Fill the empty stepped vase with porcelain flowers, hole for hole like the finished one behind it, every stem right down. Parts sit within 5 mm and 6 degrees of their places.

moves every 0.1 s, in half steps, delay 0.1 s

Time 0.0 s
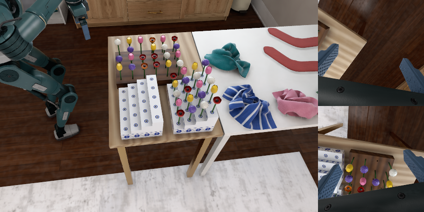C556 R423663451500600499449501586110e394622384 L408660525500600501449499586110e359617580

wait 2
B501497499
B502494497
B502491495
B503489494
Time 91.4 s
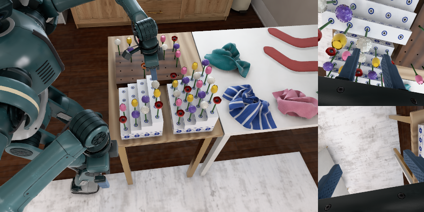C556 R468663305499600500488500599110e414621255 L501674405513599502486500599038e457620470

L472512602
L475520603
L478522604502500499500
L478522604e439510573
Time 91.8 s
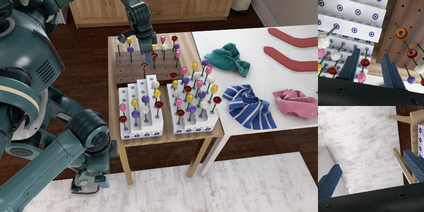C556 R468663305499600500488500599110e414622255 L495676427513599501487500599038e447622490

L478524604e434512568
L479526603e431516563
L480528601e430520557
L481528602e428518551
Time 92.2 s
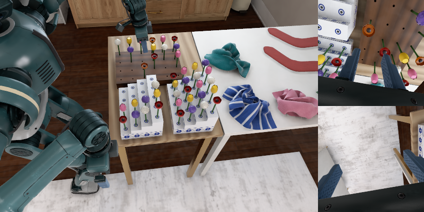C556 R468663305499600500488500599110e414622255 L490681450514599502487500599038e432625505

L481528602
L481530602
L482534600
L484534590
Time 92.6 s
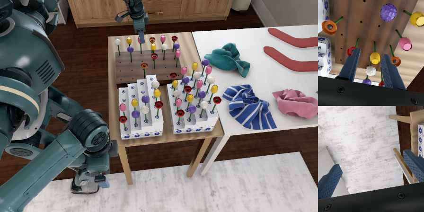C556 R468663305499600500488500599110e414622255 L485687472513599502487500599038e417630515

L486532573
L493528547
L496524522
L499514507
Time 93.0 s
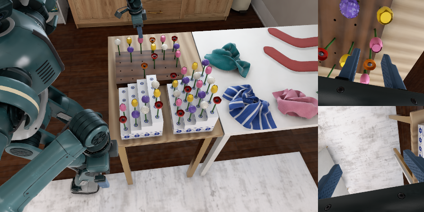C556 R468663305499600499488500599110e414621255 L482694488513599501487500599038e407633518

hold
L500500500
hold
L500504500
L502524499499498498500
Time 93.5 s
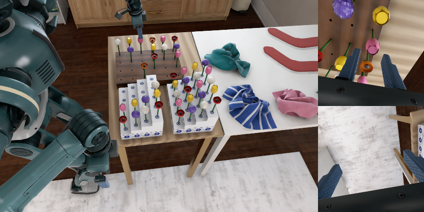C556 R468663305499600499488501599110e414621255 L482696489513599502487500599038e407633518

L502548499
L500554500
L500544500
L500524500
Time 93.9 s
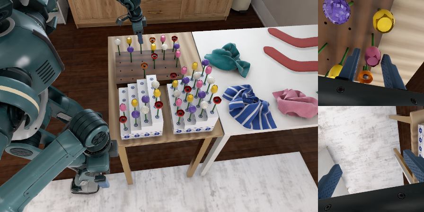C556 R468663305499600499488501599110e414621255 L482706489514599502486500599038e408635518

hold
hold
L500498500502500499481
hold
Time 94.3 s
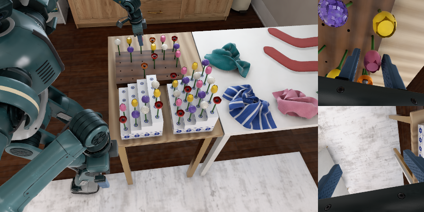C556 R468663305499600499488501599110e414621255 L482707489514599502486500599038e408636518

L500500500500500500500
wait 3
L500500500500500500492
hold
hold
L500484500
